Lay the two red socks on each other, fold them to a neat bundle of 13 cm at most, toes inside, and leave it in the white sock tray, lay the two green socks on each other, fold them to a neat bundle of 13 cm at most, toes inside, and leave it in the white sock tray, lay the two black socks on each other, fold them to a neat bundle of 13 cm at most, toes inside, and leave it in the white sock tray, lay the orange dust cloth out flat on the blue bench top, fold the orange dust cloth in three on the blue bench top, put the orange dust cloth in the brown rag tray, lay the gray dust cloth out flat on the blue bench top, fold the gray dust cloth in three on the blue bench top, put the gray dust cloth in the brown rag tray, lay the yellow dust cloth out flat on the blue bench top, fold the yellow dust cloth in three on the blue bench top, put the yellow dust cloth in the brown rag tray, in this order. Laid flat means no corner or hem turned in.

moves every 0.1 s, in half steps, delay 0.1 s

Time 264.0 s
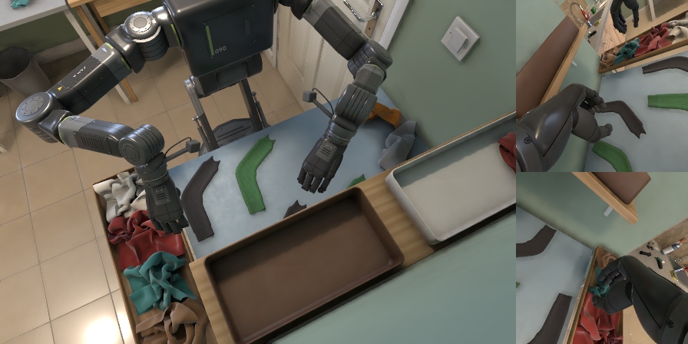C567 R445696307500600500527500404030t515524624i521570625m504569625r488570622l473572609e366662361 L528692332496600494558507581032t515477624i521430626m504430625r488429622l472428609e575681415

R500542502e502552496 L500542504e501552492
R500542502e501552494 L500544504e501552492
R502544502e501554494 L502546502e503554492
R502544502502500500500e503554494 L502546502e501554492
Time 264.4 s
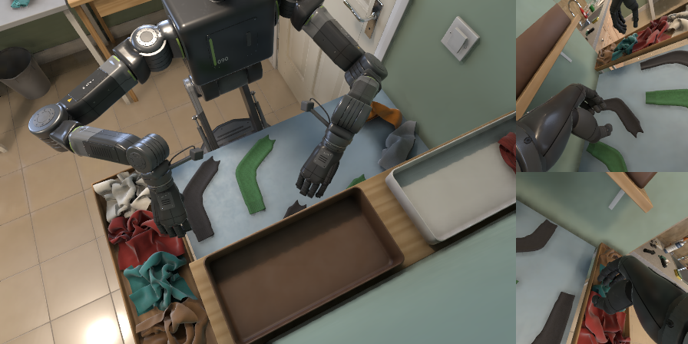C567 R445705307500600500527500404030t515524624i521570625m504569625r488570622l473572609e366672360 L528702332496600494558507581032t515477624i521430626m504430625r488429622l472428609e575692414

R502542502e501550494 L502542502502500502500e501550492
R502538502e501546494 L502538502e503548490
R500542504e501552494 L502542502500500500500e503554490
R500542504e501554494 L502542502e503556490
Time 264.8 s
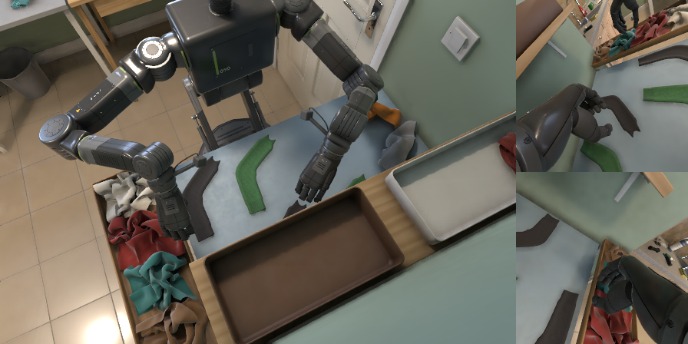C567 R445714307500600501527501404030t515524624i521570625m504569625r488570622l473572609e366682359 L528711332495600495558507581032t515477624i521430626m504430625r488429622l472428609e576702412

R502540502e501550494 L500540502e505552488
R502540502e501552492 L500540504e505552488
R502540502e501554492 L502540504e505554488
R500540504e501554494 L502538504e505554488
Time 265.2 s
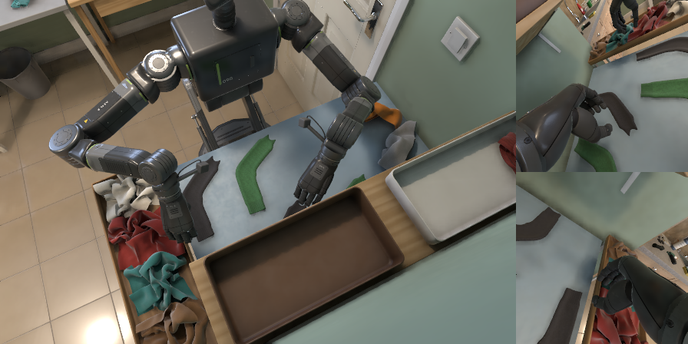C567 R445723307500600501527501404030t515524624i521570625m504569625r488570622l473572609e366693357 L528720332496600495558507581032t515477624i521430626m504430625r488429622l472428609e577713410

R500534504e501552492 L500534502e506550485
R500524504498500500500e501550490 L500526504e506546483
R500512504e503536492 Le503530486
R502500504 L502500504498500500500
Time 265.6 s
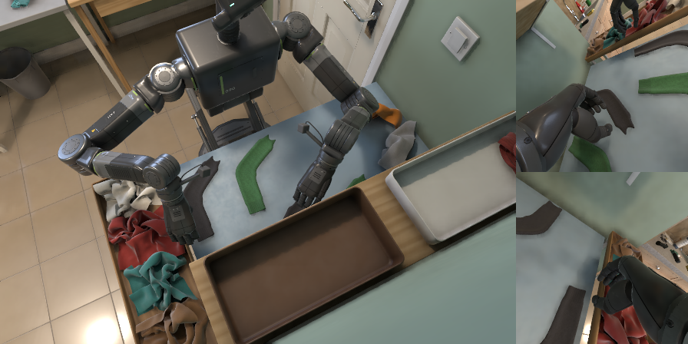C567 R445730308500600500527500404030t515524624i521570625m504569625r488570622l473572609e366705356 L528726332496600495558507581032t515477624i521430626m504430625r488429622l472428609e578725407

hold
hold
hold
hold
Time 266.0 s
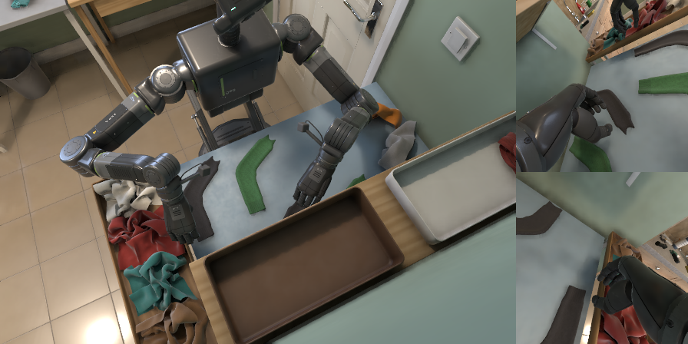C567 R445729308500600500527500404030t515524624i521570625m504569625r488570622l473572609e366705355 L528726332496600494558507581032t515477624i521430626m504430625r488429622l472428609e578725407

L500500502
B500499507
B499497521
B499496539
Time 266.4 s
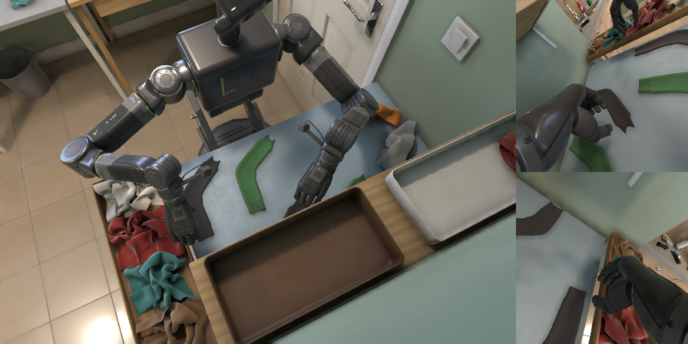C567 R447730307500600500529500404030t515524624i521570625m504569625r488570622l473572609e367706355 L529726333496600494557507582032t515477624i521430626m504430625r488429622l472428609e578725408

B499494553
R502498502 B498493561
B498492565
B498492564
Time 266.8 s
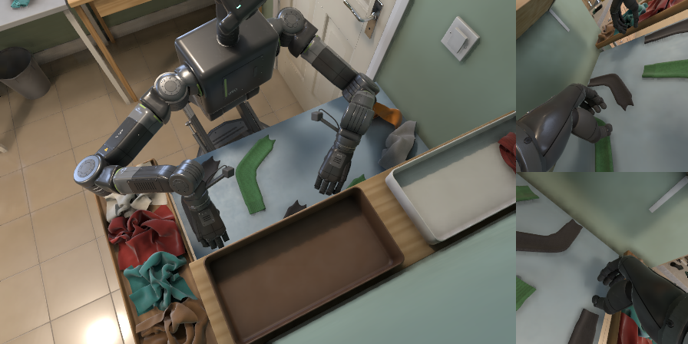C567 R471730305500600500546500411030t515524624i521570625m504569625r488570622l473572609e385706336 L547726346497600493540507591032t515477624i521430626m504430625r488429622l472428609e581725429

B498493556
B498495545
B499497529
hold
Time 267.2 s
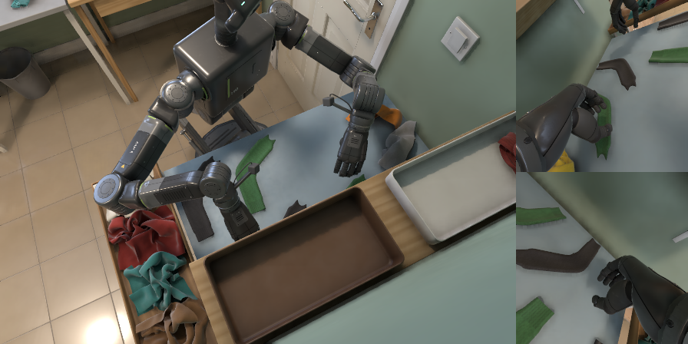C567 R489730306500600500558500419030t515524624i521570625m504569625r488570622l473572609e399706325 L558726357498600493527507596032t515477624i521430626m504430625r488429622l472428609e581725445

hold
hold
L500498502
hold
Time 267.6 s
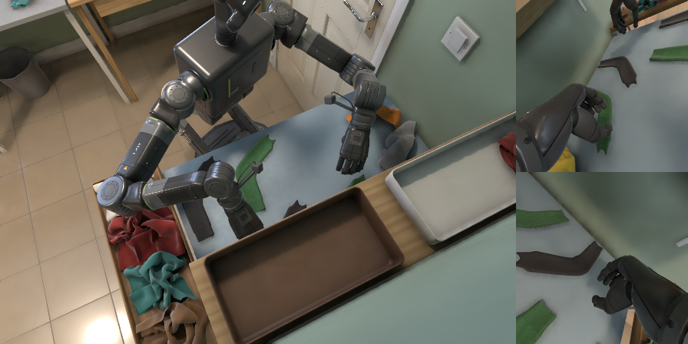C567 R489730306500600500558500419030t515524624i521570625m504569625r488570622l473572609e399705325 L559726357498600493527507596032t515477624i521430626m504430625r488429622l472428609e581725445

hold
R518502498500502500500 L510502503500504500500
R541510494500506500500 L520506502500510500500
R568516489500508500500 L532514499500514500500
R582520487500510500500 L538518498500518500500
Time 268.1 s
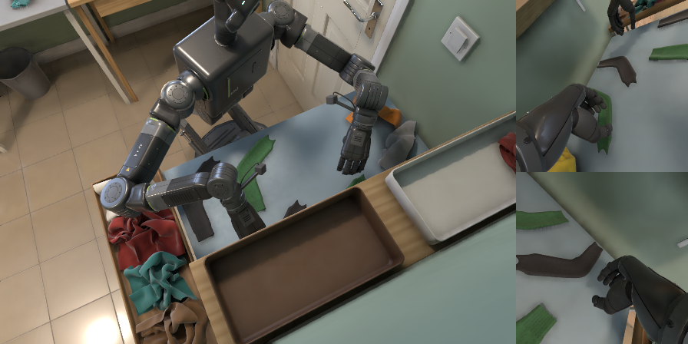C567 R494731305500600500556500417030t515524624i521570625m504569625r488570622l473572609e407708322 L561727357498600493531507595032t515477624i521430626m504430625r488429622l472428609e581725445

R588522485498510500500 L540518500500518500500
R590522486498512500500 L538518502498518500500
R590520488498512500500 L536518502498518500500
R592518488498512500500 L534520502500518500500
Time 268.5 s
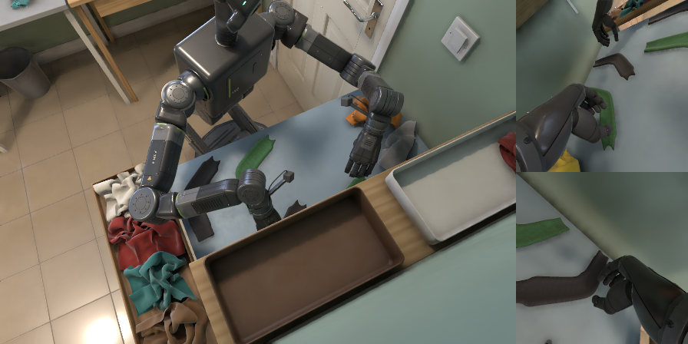C567 R512736302500600500550500413030t515524624i521570625m504569625r488570622l473572609e426713318 L569731357497600493543507590032t515477624i521430626m504430625r488429622l472428609e581725446

R592518488498510500500 L532520501500516500500
R590518488500510500500 L530520501500514500500
R592518488500510498500 L530520503500512500500
R592516488498510498500 L528520503500512500500
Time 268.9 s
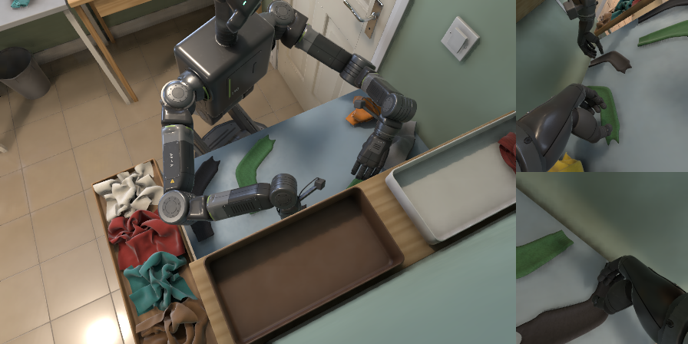C567 R530740299499600501544501410030t515524624i521570625m504569625r488570622l473572609e445714319 L575736357496600494552507585032t515477624i521430626m504430625r488429622l472428609e581725445

R592514490498508500500 L526520505500512500500
R592514490498508500500 L524520505500510500500
R594512490500510500500 L522520504500510500500
R591512492500510498500 L520522504500508500500
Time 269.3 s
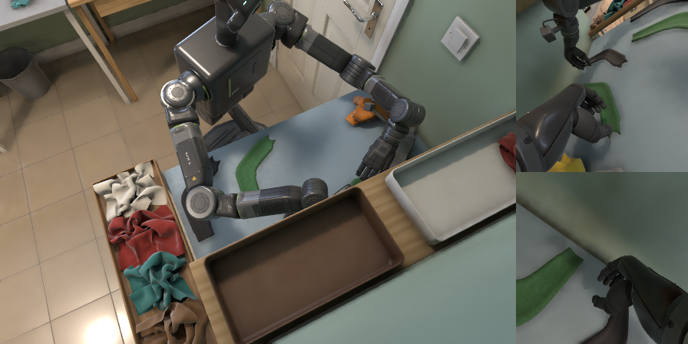C567 R546743296499600501539501408030t515524624i521570625m504569625r488570622l473572609e459714322 L580740357496600494558507581032t515477624i521430626m504430625r488429622l472428609e581725445

R585508493500508498500 L518520504500508500500
R575508494500506500500 L514518503500506500500
R559504494500504500500 L510514503
R543504497500504498500e553478534 L506510503500502498500
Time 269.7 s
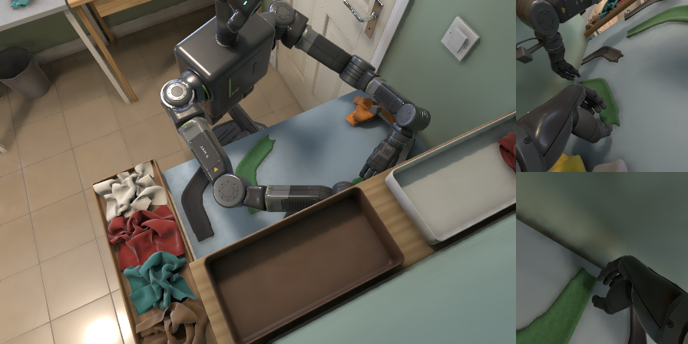C567 R563746295499600502533502406030t515524624i521570625m504569625r488570622l473572609e478710331 L584744357495600495563507578032t515477624i521430626m504430625r488429622l472428609e580725444

R522500498e528482519 L502504502
R506498501498502498500
R498496500
hold
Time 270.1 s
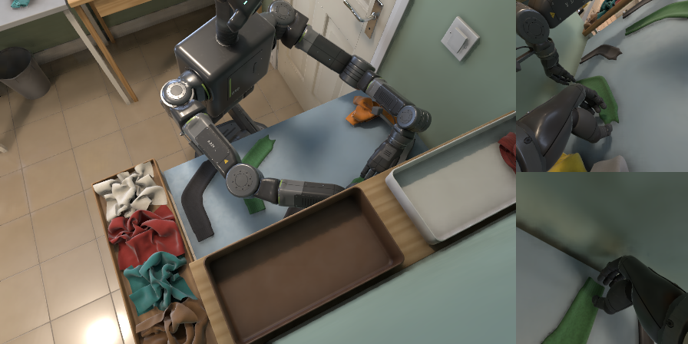C567 R570747294499600502531502405030t515524624i521570625m504569625r488570622l473572609e484707335 L585746358496600495563507577032t515477624i521430626m504430625r488429622l472428609e580725444

hold
R500504500 L496504498
R500510496 L494512495
R501516492 L491520491
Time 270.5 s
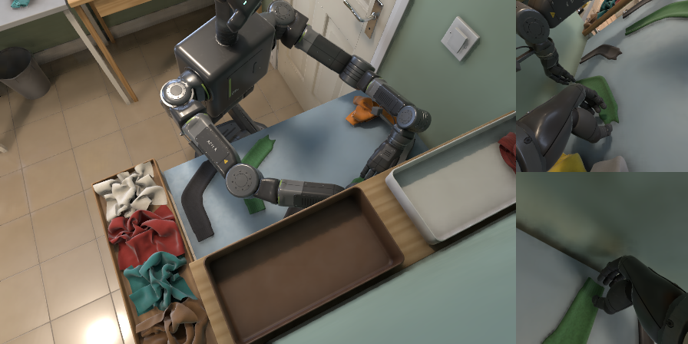C567 R570747294500600501531502405030t515524624i521570625m504569625r488570622l473572609e485707335 L585746357496600495563507577032t515477624i521430626m504430625r488429622l472428609e580726444

R501518492 L489524489
R501520494 L491524489
R501520494 L493522493
R500516496 L494518495498500500500
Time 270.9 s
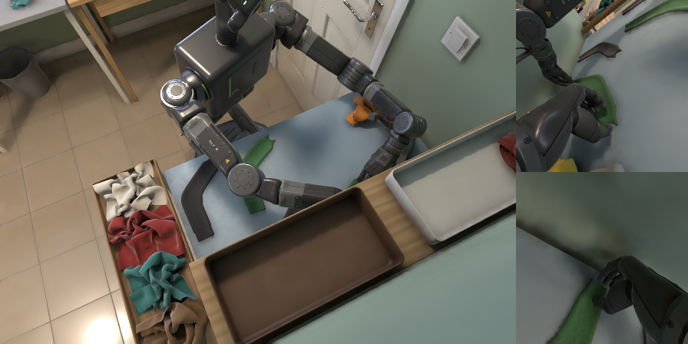C567 R570751292499600502531502405030t515524624i521570625m504569625r488570622l473572609e486708336 L583751355496600495563507577032t515477624i521430626m504430625r488429622l472428609e578728443

R500514500 L494516497
R498512502 L496512500
R498510502 L496508500
R498506500 L498506500
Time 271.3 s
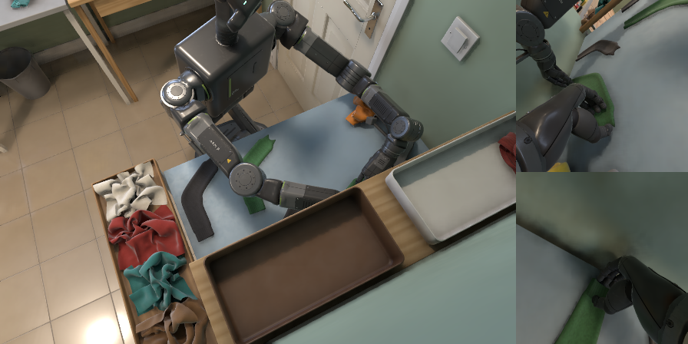C567 R571754291499600502531502405030t515524624i521570625m504569625r488570622l473572609e486709337 L583755354496600494563507577032t515477624i521430626m504430625r488429622l472428609e578729443

R498504500
L498502502
hold
Rt501500500
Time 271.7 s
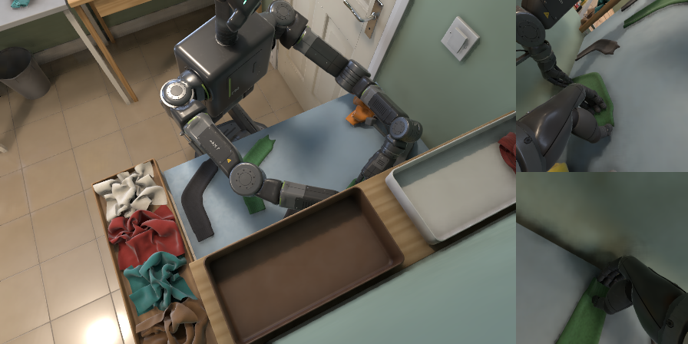C567 R571755291500600502531502405030t515524624i521570625m504569625r488570622l473572609e486710337 L583755354496600494563507577032t515477624i521430626m504430625r488429622l472428609e577729443

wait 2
Rt501505500i500496500m500495500r500494500l500495500 Lt500495500i500506500m500505500r500505500l501505500
hold
Ri500496500r500494500 Li500507500m500505500r500505500l500505500
Rt500505500i500496500m500495500r500494500l500495500 Lt500495500i500507500m500505500r500506500l500505500
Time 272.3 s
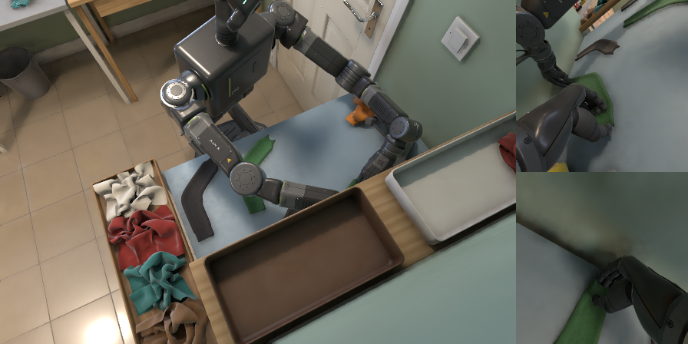C567 R571755291500600502531502405023t515527625i521566625m504565625r488564622l473567609e487710337 L583755354496600494563507577024t515474624i521436626m504434625r488434622l473432609e577729443

Rt500505500i500496500m500495500r500494500l500495500 Lt500495500i500507500m500505500r500505500l500505500
Rt500505500i500496500m500495500r500494500l500495500 Li500507499m500505500r500506500l500505500
Rt500506500i500496500m500495500r500494499l500495500 Lt500494500i500507499m500505500r500506500l500505500
Rt500506500i500496500m500495500r500494500l500495500 Lt500494500i500506500m500505500r500506500l500505500
